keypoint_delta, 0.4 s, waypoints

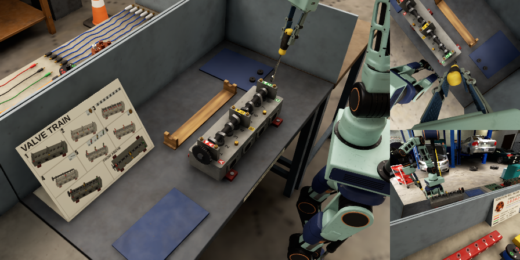R 353 819 1283, -22 97 -13, -48 1 88, 31. Base. Camera 1140, 0 72 70, 100 0 0

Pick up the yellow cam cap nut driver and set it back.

R517589516492499509502499492
